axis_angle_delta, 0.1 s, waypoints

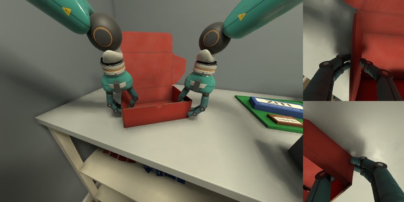R 521 -144 852, 6 8 -100, -54 -83 -10, 4, tips 0 -19 147, 12 0 137, -12 4 144. L 526 105 868, 28 1 -96, 24 -97 6, 19, tips 0 23 149, 12 -13 148, -12 -14 148. Base. Head 0 28. Camera 199 0 1066, 88 0 -47, 0 -100 0

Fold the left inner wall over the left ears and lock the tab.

right position: 0.0 -0.2 -0.4; rotation: -0.66 0.52 -0.54 0.8; gripper: 0.0; thumb: 0.0 0.7 -0.2; index: 0.0 -0.8 -0.5; middle: 0.0 -0.1 0.0
left position: 0.1 0.2 -0.1; rotation: 0.44 0.20 0.87 0.2; gripper: 0.2; thumb: 0.0 -1.5 -0.4; index: 0.0 1.9 -0.6; middle: 0.0 1.2 -0.3
base: 0.0 0.0 0.1
